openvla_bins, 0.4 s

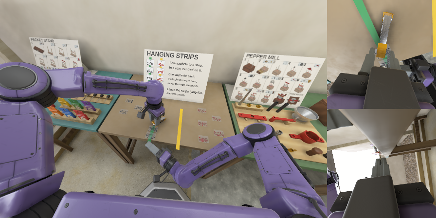R -75 184 557, -76 -49 42, 0 65 76, 2. L -48 65 589, -5 68 73, 69 56 -47, 32. Base. Camera 1307, 0 -64 -76

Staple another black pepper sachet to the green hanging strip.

128 128 128 128 128 128 0 135 99 109 128 128 128 86 128 128 128
